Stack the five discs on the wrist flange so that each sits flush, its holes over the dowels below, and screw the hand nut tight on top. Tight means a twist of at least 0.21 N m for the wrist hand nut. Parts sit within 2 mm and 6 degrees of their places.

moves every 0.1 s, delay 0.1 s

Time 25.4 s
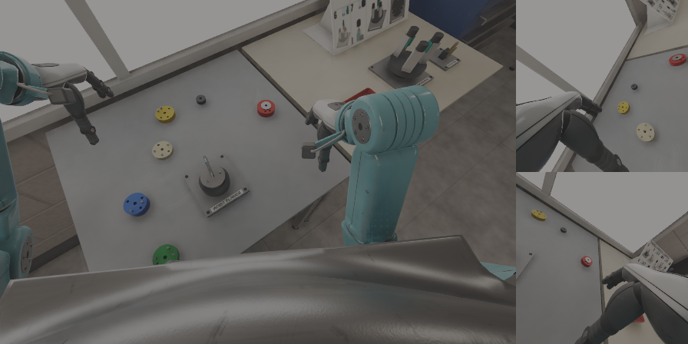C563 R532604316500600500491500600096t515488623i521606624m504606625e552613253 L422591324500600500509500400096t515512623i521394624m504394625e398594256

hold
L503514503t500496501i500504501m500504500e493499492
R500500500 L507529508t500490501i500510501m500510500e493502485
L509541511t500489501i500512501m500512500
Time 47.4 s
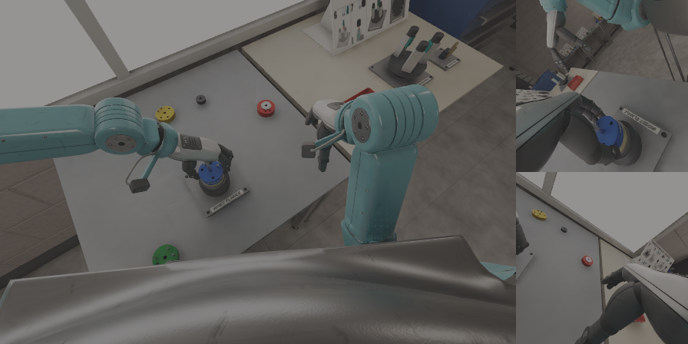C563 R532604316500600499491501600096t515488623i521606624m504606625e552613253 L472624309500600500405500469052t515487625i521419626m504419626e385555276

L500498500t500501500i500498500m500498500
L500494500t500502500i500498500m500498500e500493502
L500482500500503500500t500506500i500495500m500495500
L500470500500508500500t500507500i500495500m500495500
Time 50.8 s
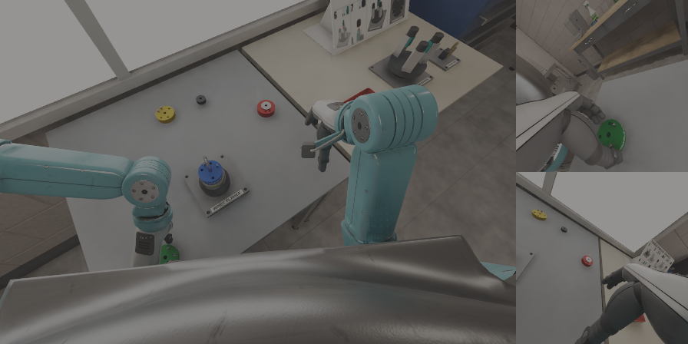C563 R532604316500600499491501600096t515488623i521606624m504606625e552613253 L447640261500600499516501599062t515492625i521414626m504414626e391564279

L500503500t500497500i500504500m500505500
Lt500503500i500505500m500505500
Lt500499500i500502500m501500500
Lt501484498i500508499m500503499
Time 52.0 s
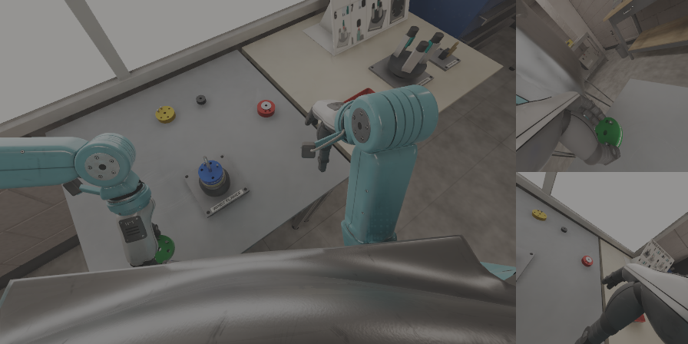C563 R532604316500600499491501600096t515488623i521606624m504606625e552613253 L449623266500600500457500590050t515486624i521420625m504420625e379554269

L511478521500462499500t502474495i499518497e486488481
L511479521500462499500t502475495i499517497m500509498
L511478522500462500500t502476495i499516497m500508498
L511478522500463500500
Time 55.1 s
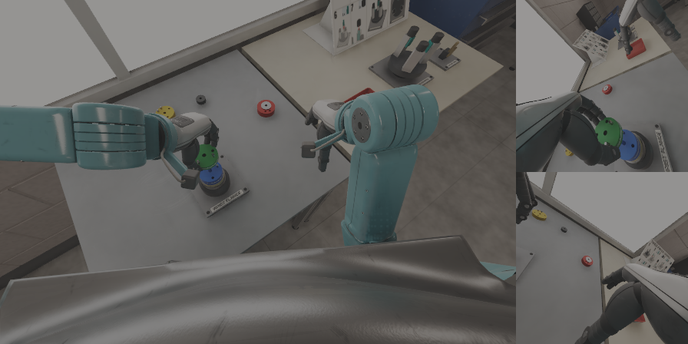C563 R532604316500600499491501600096t515488623i521606624m504606625e552613253 L473607309500600500465500406051t515486624i521421625m504420625e390555281

L500526500
L500525500
L500520500
L500513500
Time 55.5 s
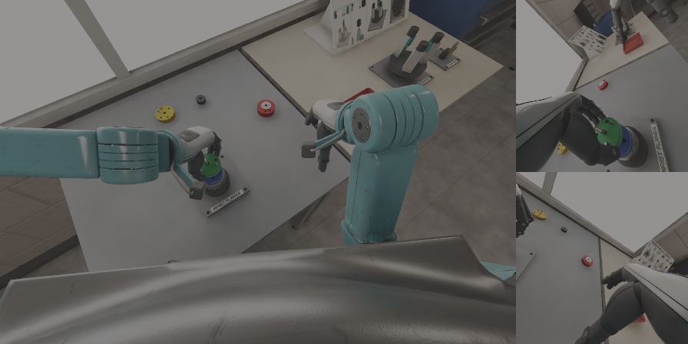C563 R532604316500600499491501600096t515488623i521606624m504606625e552613253 L472617309500600500465500406051t515486624i521421625m504420625e390561279

L500509500e501502500
L500507499t501473494
L500505500
L500504500
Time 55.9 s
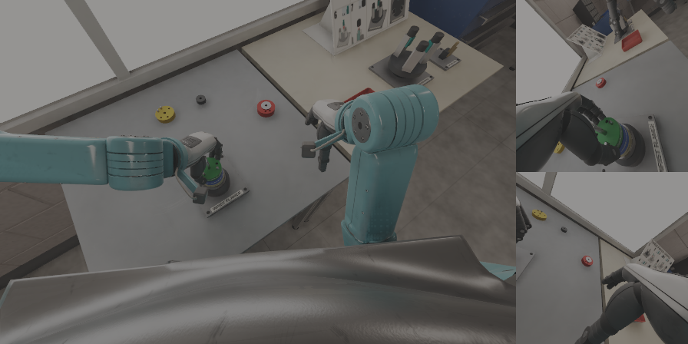C563 R532604316500600499491501600096t515488623i521606624m504606625e552613253 L472620309500600500465500406051t515486624i521421625m504420625e391562279

L500501500
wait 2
Lt501486498i500509499m500504499
L500500500t500499500i500500501m500501500
Lt500501500i500499500m500499500
L500499500t500501500i500499500m500499500
L500498500t500501500i500498500m500498500
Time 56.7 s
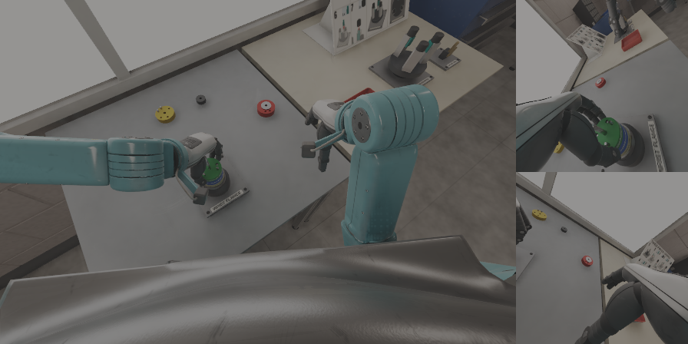C563 R532604316500600499491501600096t515488623i521606624m504606625e552613253 L472620309500600500465500406055t515488624i521419625m504419625e391562279

L500493500t500502500i500498500m500497500
L500480500t500507500i500493500m500493500
L499468501t500506500i500495500m500495500
L496465506t500503500
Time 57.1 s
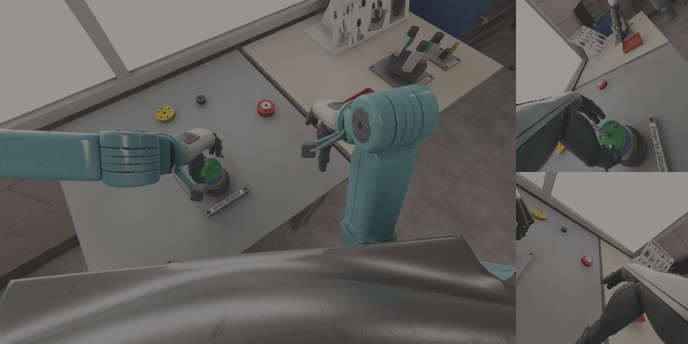C563 R532604316500600499491501600096t515488623i521606624m504606625e552613253 L472612309501600500465500406066t515494624i521413626m504413625e390558280

L492470511e495475501
L485481519e489480494
L479494527500499500500
L474506534
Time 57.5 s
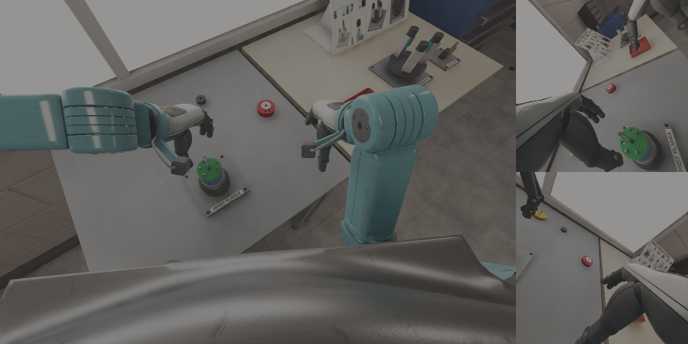C563 R532604316500600499491501600096t515488623i521606624m504606625e552613253 L467604316500600500466500406067t515494624i521413626m504412625e386551278

L470513540500499500500
L467517542
L467517543500499500500
L467517542500498500500e499499499
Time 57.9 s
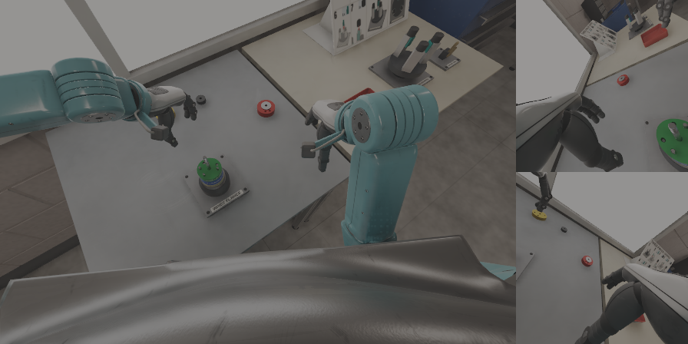C563 R532604316500600499491501600096t515488623i521606624m504606625e552613253 L453610333500600499467499406067t515494624i521413626m504412625e382551274

L467517542e502499503
L467517543e505500506
L468517543501499500500
L468517542
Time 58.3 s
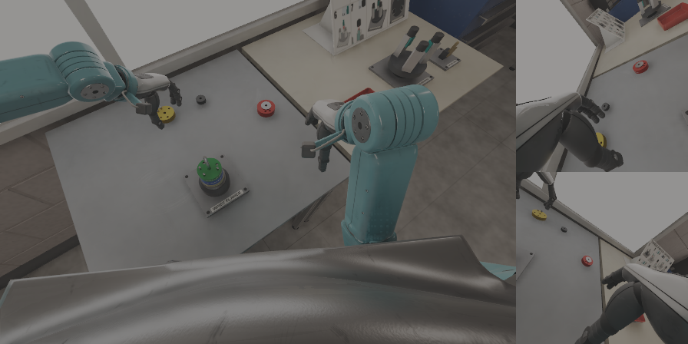C563 R532604316500600499491501600096t515488623i521606624m504606625e552613253 L441617349500600499468499405067t515494624i521413626m504412625e383551275

L469518540
L473520534501499500500
L480523526
L488524515500499501500
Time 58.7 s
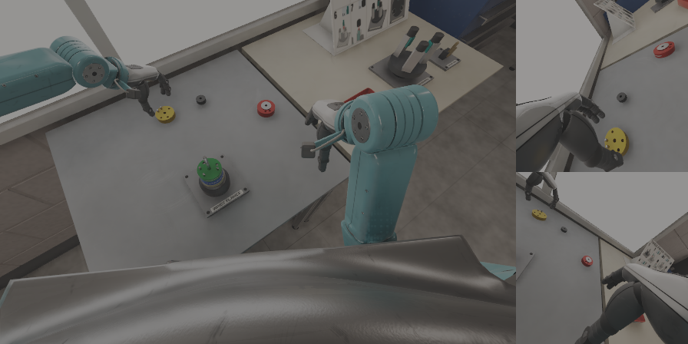C563 R532604316500600499491501600096t515488623i521606624m504606625e552613253 L429626366501600500469500405067t515494624i521413626m504412625e390555281

L494522507
L498513502
L500505500
hold
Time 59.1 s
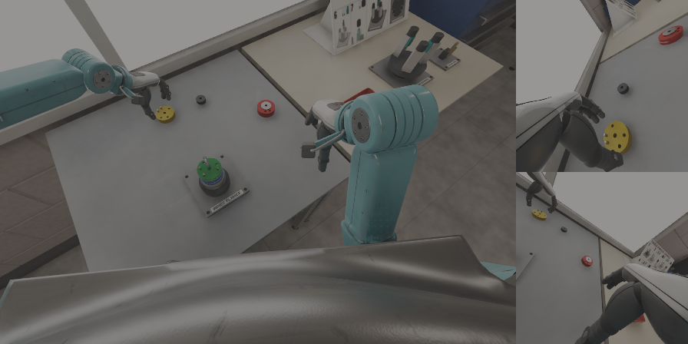C563 R532604316500600499491501600096t515488623i521606624m504606625e552613253 L427632368500600499470499405067t515494624i521413626m504412625e393559283

hold
hold
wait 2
L500512501t500499500
L500522501t500493500i500503500m500502500
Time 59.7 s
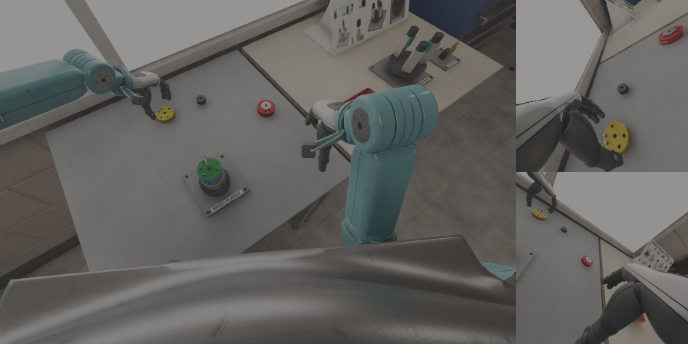C563 R532604316500600499491501600096t515488623i521606624m504606625e552613253 L427632368500600500470500405067t515494624i521413626m504412625e394560283

L500523500t500497500i500501500
L500515500t500496500i500502500
L500508500t501487499i500508500m500505500
L500503500t500496500i500504500
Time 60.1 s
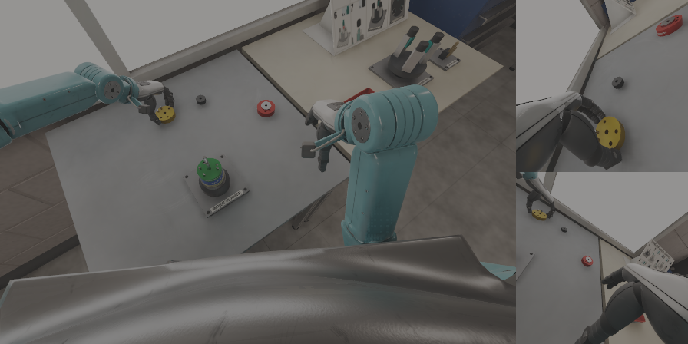C563 R532604316500600499491501600096t515488623i521606624m504606625e552613253 L427640368500600499470499405059t515489624i521415626m504414625e396563283

Lt500501500i500500499m500505500
Li500499500m500505500
Lt500497500i500502500m500501500
L500498500t501484498i500510499m500503499
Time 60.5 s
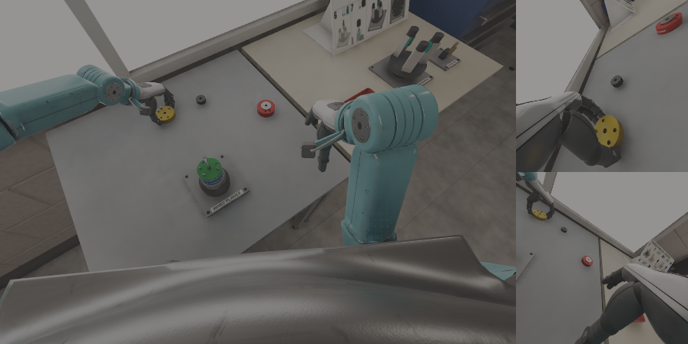C563 R532604316500600499491501600096t515488623i521606624m504606625e552613253 L427641368500600500470500405054t515488624i521416625m504420625e396564283

L500487500500502500500t502473495i499517498m500506499
L502474499500505500500t502470493i499519497m500509498e490484498
L506465492500510500500e485479495
L512462484500514500500t502470493i499521497m501511498e482480491
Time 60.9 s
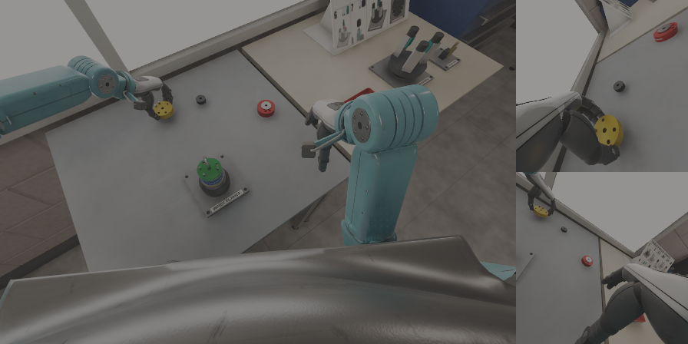C563 R532604316500600499491501600096t515488623i521606624m504606625e552613253 L428632366500600500463500407050t515484624i521418625m504420625e393558282

L519465475500517499500e481483487
L525470467500519499500e482485486
L528473463500520500500
L529473462499520500500t502472493i500518497m500509498
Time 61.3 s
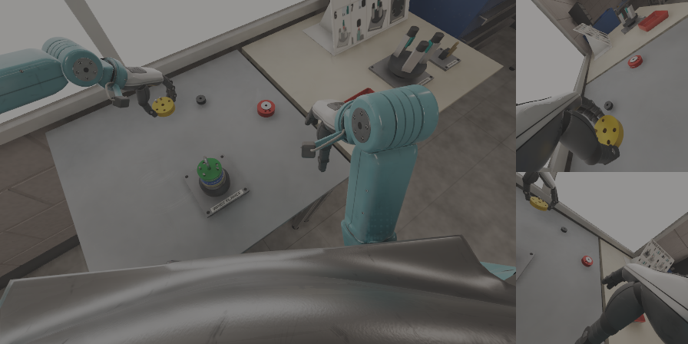C563 R532604316500600499491501600096t515488623i521606624m504606625e552613253 L438619354500600501440500420050t515484624i521419625m504420625e385552277

L529473462499520500500t502473494
L529473462499519500500t502474495i500517498
L529474461499519500500t502475495i499517498
L529474461499520499500i499516498
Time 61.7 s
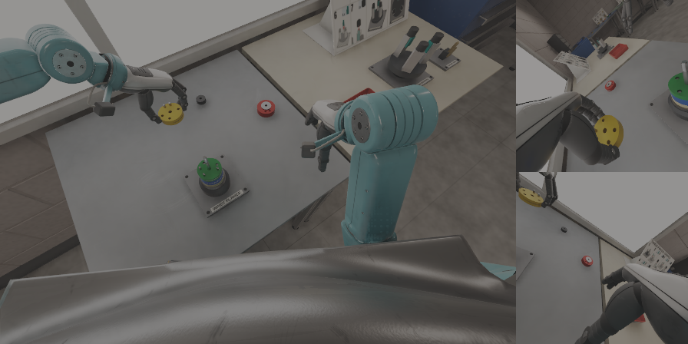C563 R532604316500600499491501600096t515488623i521606624m504606625e552613253 L450608338499600500420500439050t515485624i522419625m504420625e381548273

L529476461499520499500t502476495m500508499e498490499
L530478461499520500500e500490502
L532484459499520500500e503493505
L532489459499519499500
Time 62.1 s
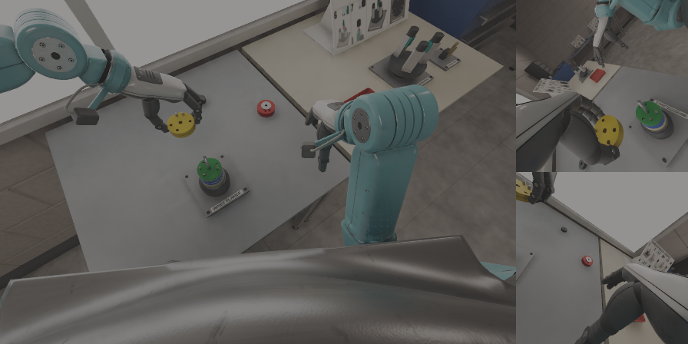C563 R532604316500600499491501600096t515488623i521606624m504606625e552613253 L460599324500600500408500461050t515485624i521418625m504420625e381545273

L528497464499517500500
L522503471500514500500
L514510482500509500500
L507514491500505499500
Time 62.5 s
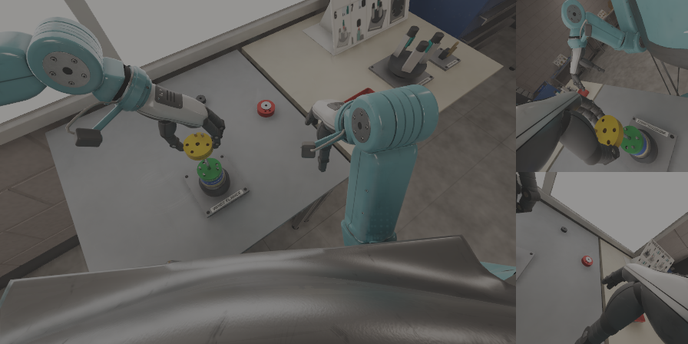C563 R532604316500600499491501600096t515488623i521606624m504606625e552613253 L471599309499600501401500484050t515485624i521418625m504420625e383545276

L502511496499502499500
hold
L500500500
hold
hold
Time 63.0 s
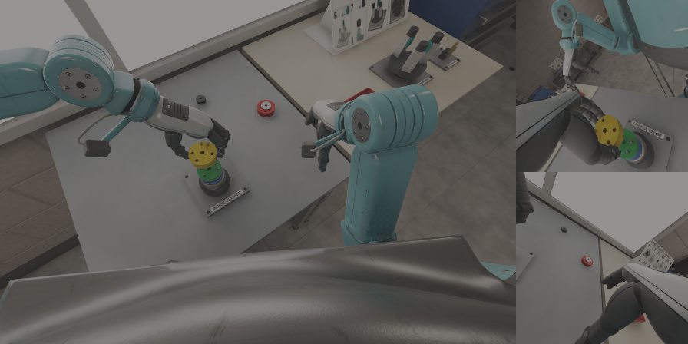C563 R532604316500600499491501600096t515488623i521606624m504606625e552613253 L472602308500600500401500486050t515485624i521418625m504420625e384547276

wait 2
L500500501
L500501502
L500503502
L500504501
L500505500
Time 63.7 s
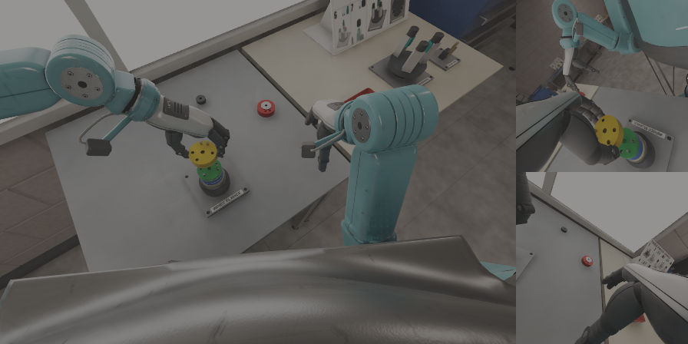C563 R532604316500600499491501600096t515488623i521606624m504606625e552613253 L472603309500600500401500486050t515485624i521418625m504420625e384548276

L500505500
hold
hold
hold
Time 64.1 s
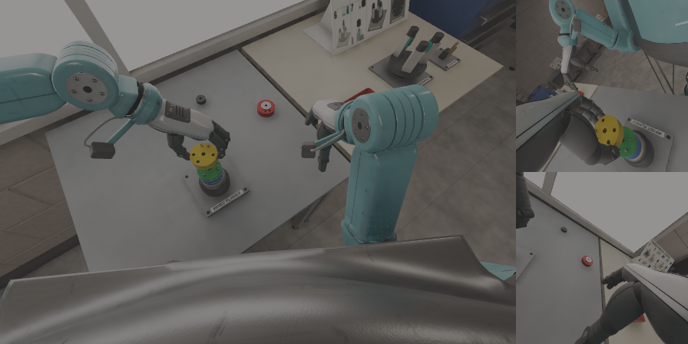C563 R532604316500600499491501600096t515488623i521606624m504606625e552613253 L472605309500600500401500486050t515485624i521418625m504420625e384548276

L500513500
L500525500
L500525499e503509501
L499520499
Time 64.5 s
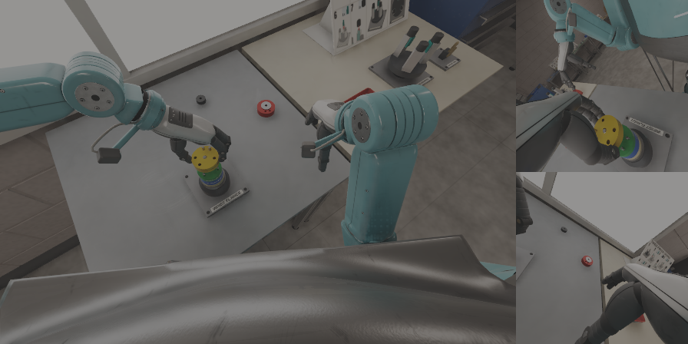C563 R532604316500600499491501600096t515488623i521606624m504606625e552613253 L472610309501600500401501486050t515485624i521419625m503421625e385551277

L500515499
L500509499
L500506499t504476495
L500505499
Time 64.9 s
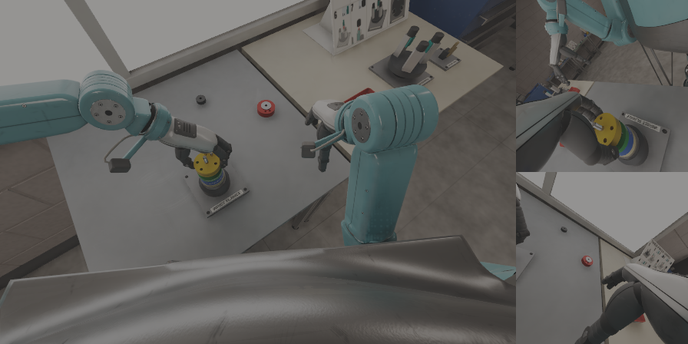C563 R532604316500600499491501600096t515488623i521606624m504606625e552613253 L472616309500600500401500486050t514485624i521419625m503421625e385553276

L500503499
hold
hold
R495504512t500502501i500498501m500497500e508499509 Lt503482498i499512499m501506499
